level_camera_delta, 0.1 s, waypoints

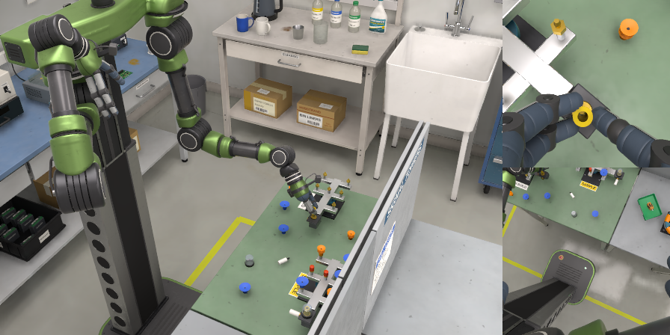R -369 680 1213, 39 92 5, 1 5 -100, 126, tips 0 -75 146, 12 74 147, -12 74 147. L 181 1318 1476, 44 89 8, 13 2 -99, 6, tips 0 12 145, 12 -11 146, -12 -13 146. Base. Camera 2285, -2 61 80, 100 3 0

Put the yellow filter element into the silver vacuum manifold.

R499500500500500500500 L504518501500500500494t500492497i500507497m500506498 B500500500
